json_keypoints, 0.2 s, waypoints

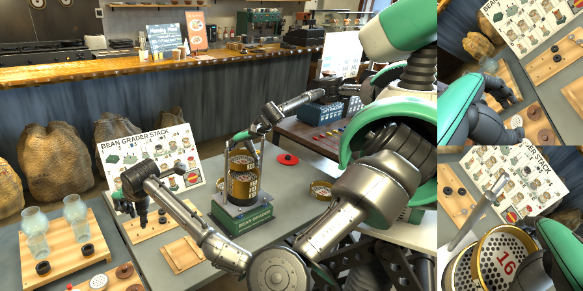R 463 -83 259, -4 0 -100, 100 -5 -4, 96, tips 16 -16 120, 21 113 119, 4 114 120, -13 112 119, -28 110 98. L 548 352 265, 0 1 -100, -91 41 0, 37, tips 15 -21 125, 24 -73 126, 6 -73 125, -10 -40 66, -21 -39 59. Base. Camera 64 758 790, 45 -77 -45, -86 -52 1
{"right": {"points": [467.7, -82.9, 379.3, 405.3, -80.2, 261.5, 521.1, -86.4, 257.2], "thumb": [15.5, -16.2, 119.6], "index": [21.2, 113.3, 118.8], "middle": [3.8, 113.7, 119.6], "ring": [-12.5, 112.3, 119.0], "little": [-28.5, 109.8, 98.5]}, "left": {"points": [548.1, 350.8, 385.0, 522.1, 363.3, 265.1, 573.7, 339.9, 264.9], "thumb": [15.0, -21.0, 124.8], "index": [23.9, -72.5, 125.5], "middle": [6.0, -72.8, 125.3], "ring": [-10.0, -40.2, 66.0], "little": [-21.0, -39.4, 59.3]}, "base": [0.0, 0.0, 0.000]}

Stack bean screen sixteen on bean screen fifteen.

{"right": {"points": [454.8, -76.8, 372.9, 391.5, -75.0, 255.6, 507.3, -78.3, 250.4], "thumb": [14.3, -2.7, 122.5], "index": [21.2, 97.3, 123.8], "middle": [4.4, 108.3, 120.8], "ring": [-12.5, 112.8, 118.5]}, "left": {"points": [548.3, 350.9, 385.1, 522.4, 363.4, 265.2, 573.8, 340.1, 265.0], "thumb": [15.1, -21.0, 124.8], "index": [23.9, -72.6, 125.5], "middle": [6.0, -72.5, 126.0], "ring": [-10.0, -40.3, 66.1], "little": [-21.4, -39.4, 58.7]}, "base": [0.1, 0.2, 0.000]}
